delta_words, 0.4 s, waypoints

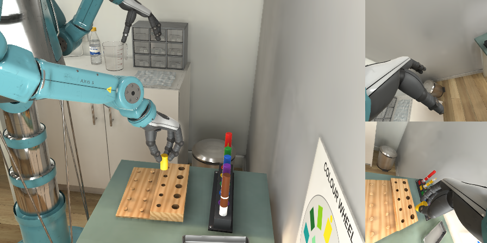R -39 465 730, 0 100 0, 82 0 57, 9, tips 15 36 124, 24 60 125, 6 61 125. L -134 290 1189, 0 100 0, -94 0 -33, 96, tips 15 12 123, 21 -106 124, 4 -106 125. Base. Camera 630, 1 45 89, 100 -2 0

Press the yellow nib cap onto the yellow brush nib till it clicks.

R right 83 up 25 away 48 cw 4 close 9t500512496i499494498m500493497 L right 0 B500500500
